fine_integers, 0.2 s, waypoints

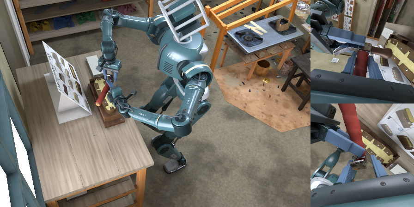R 437 1 264, -1 3 -100, 77 -63 -3, 46. L 458 30 249, 10 -99 -6, -1 6 -100, 30. Base. Camera 763 1140 1476, -30 -57 -77, -91 40 7
43704,144,26361,-28123,-13318,0,4586,45800,3007,24900,-1221,22393,-21099,3049,0,0,0

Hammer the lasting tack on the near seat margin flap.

43722,-2761,32103,-28099,-13351,-6,4586,45861,2998,24986,-1145,22325,-21114,179,13,20,-5
